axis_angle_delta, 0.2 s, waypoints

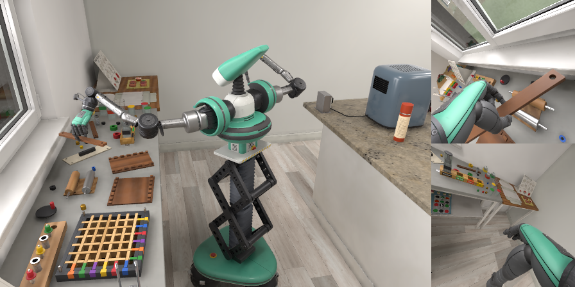R 320 -398 331, 1 1 -100, 98 17 1, 96, tips 15 -12 123, 21 106 124, 4 106 125, -13 107 122, -28 104 102. L 442 680 250, 0 0 -100, 28 -96 0, 14, tips 15 -26 124, 15 -65 125, 7 -45 63, -10 -42 56, -22 -42 51. Base. Camera -1066 1339 962, 61 -66 -44, -73 -68 -1

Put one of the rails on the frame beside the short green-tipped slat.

right position: -0.1 0.0 0.0; rotation: -0.15 -0.99 -0.08 0.1
left position: -0.1 0.0 0.1; rotation: 0.06 -1.00 0.04 0.1; gripper: 0.0; thumb: 0.1 -1.2 -0.3; index: 0.2 1.1 -0.3; middle: 0.0 0.1 0.1; ring: 0.0 0.0 0.0; little: 0.1 0.1 0.1
base: -2.4 3.6 4.9
